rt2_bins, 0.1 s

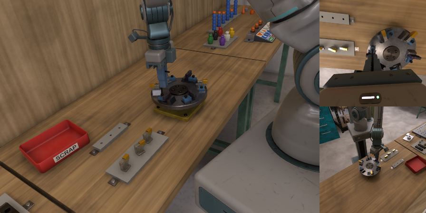R 507 -13 138, -1 0 -100, 43 -90 0, 4. Base. Camera -51 444 525, 66 -51 -55, -66 -75 -10

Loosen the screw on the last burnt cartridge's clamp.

0 128 128 128 128 129 140 255 128 128 128
